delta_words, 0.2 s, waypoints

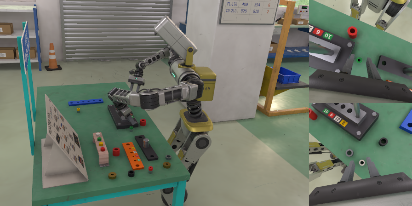R -102 793 1962, -19 86 -47, -93 -1 36, 36. L -87 793 1537, 44 87 24, 48 0 -88, 36. Base. Camera 861, 2 40 92, 100 -6 0

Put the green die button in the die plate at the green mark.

R left 1 down 1 L down 9 B500500500
